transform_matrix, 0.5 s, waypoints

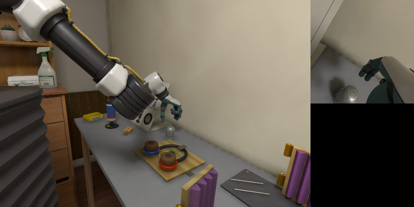R 395 -590 107, 0 0 -100, 43 -91 0, 62, tips 15 8 124, 24 85 125, 6 85 125, -10 40 66, -21 39 59. Base. Camera -410 -451 402, 96 -7 -26, -7 -100 2
matrix: 0.905 0.425 -0.004 0.395 0.425 -0.905 -0.003 -0.590 -0.005 0.001 -1.000 0.107; gripper: 0.062; thumb: 0.015 0.008 0.124; index: 0.024 0.085 0.125; middle: 0.006 0.085 0.125; ring: -0.010 0.040 0.066; little: -0.021 0.039 0.059
base: 0.000 0.000 0.000

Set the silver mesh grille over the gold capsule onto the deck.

matrix: 0.905 0.425 -0.004 0.392 0.425 -0.905 -0.002 -0.594 -0.004 0.000 -1.000 0.043; index: 0.025 0.085 0.125; little: -0.021 0.039 0.058
